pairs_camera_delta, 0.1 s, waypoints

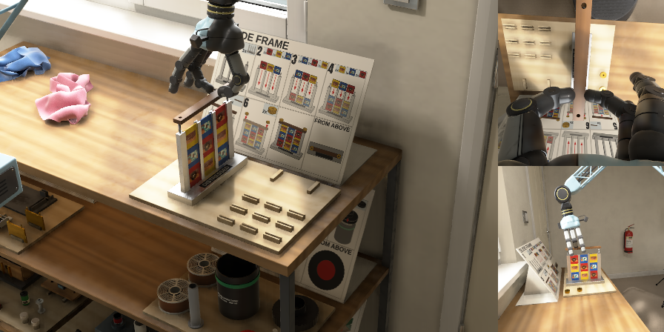R -77 -165 1875, -9 91 40, -82 -29 49, 14, tips 0 -22 159, 30 94 176, 0 15 161, -30 98 176. Camera 1075, -3 -85 -53

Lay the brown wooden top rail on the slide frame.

position x=-2 y=+0 z=+2 rotation rx=+0.1 ry=+0.1 rz=+0.2 grip=-13 thumb thumb_x=+0 thumb_y=+7 thumb_z=-3 index index_x=+0 index_y=+1 index_z=+0 middle middle_x=+0 middle_y=-11 middle_z=-5 ring ring_x=+0 ring_y=+0 ring_z=+0
